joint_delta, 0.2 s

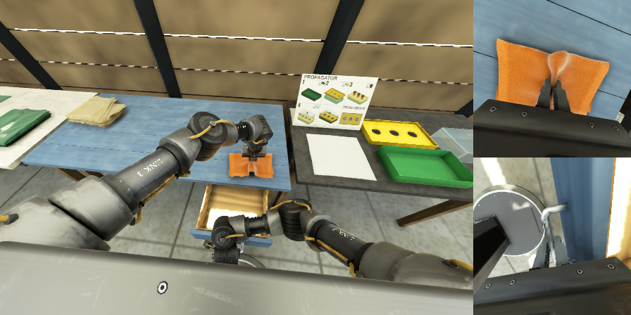R joints 38 -10 -107 85 -83 -60 103, 227 44 708, 18 -1 -98, 98 -2 18, 12. L joints 78 -18 -123 37 -57 2 -23, 637 -30 850, 26 2 -97, 6 -100 -1, 8. Torso joints 823. Base. Head 5 52. Camera 126 6 1511, 61 5 -79, 9 -100 0

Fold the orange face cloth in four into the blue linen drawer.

R496499501500501502505488 L527517523552482486518496 B500500500
